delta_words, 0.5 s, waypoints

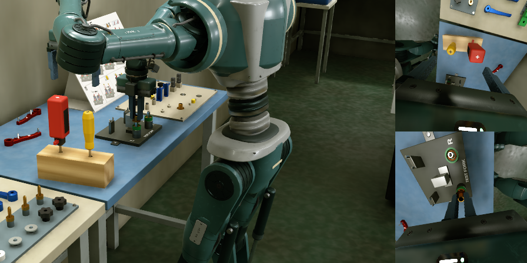R -161 656 1666, 0 100 0, 93 0 -37, 14. L -292 460 1408, 0 100 0, -93 0 37, 110. Base. Camera 734, 2 39 92, 100 -4 0

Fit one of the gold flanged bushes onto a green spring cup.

R down 12 close 14 B500500500
